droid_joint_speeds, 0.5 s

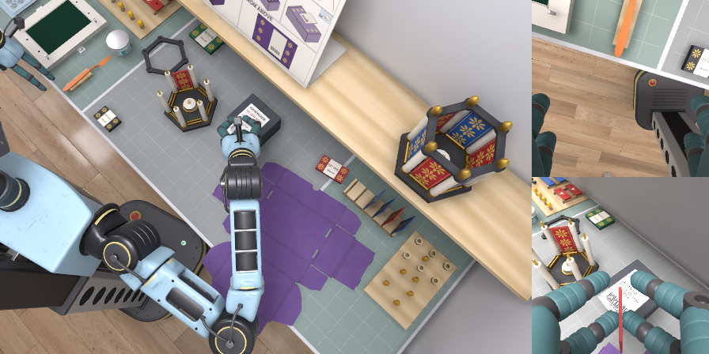R joints 122 108 -102 136 -79 57 -95, 431 -288 261, 67 45 -59, 56 -83 0, 16, tips 19 -16 131, 19 16 131, -19 8 128, -19 -8 128. L joints 13 92 6 133 -75 102 -45, 326 322 190, 0 0 -100, 0 -100 0, 112, tips 19 66 131, 19 -66 131, -19 -66 131, -19 66 131. Torso joints 632. Base. Camera 121 -524 1154, 25 13 -96, 47 -88 0

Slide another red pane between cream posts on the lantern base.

[-0.04, -0.76, 0.08, -0.14, 0.29, -0.20, 0.01, 0.86, 0.000, 0.000, 0.000, 0.000, 0.000, 0.000, 0.000, 0.000, 0.000, 0.000, 0.000, 0.000, 0.00, 0.02, 0.01, 0.00, 0.02, -0.01, 0.00, 0.00, 0.000, 0.000, 0.000, 0.000, 0.000, 0.000, 0.000, 0.000, 0.000, 0.000, 0.000, 0.000, -0.003, 0.000, 0.000, 0.000]
